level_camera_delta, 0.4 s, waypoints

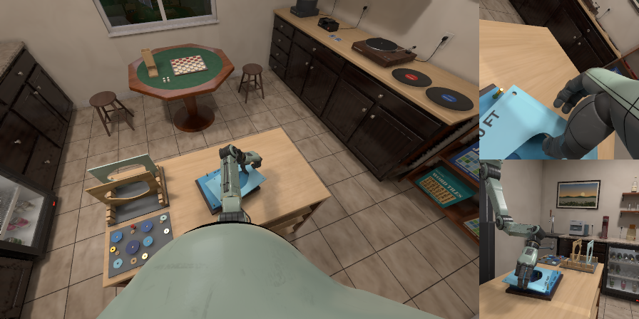R 65 874 581, 14 99 -10, 78 -5 63, 56, tips 19 19 149, 31 94 150, 8 94 150, -13 49 80. Base. Camera 954, 0 80 59, 100 0 0

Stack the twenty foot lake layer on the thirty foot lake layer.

R502510498500500500501t500500500i500500500m500500500r500499499 B500500500
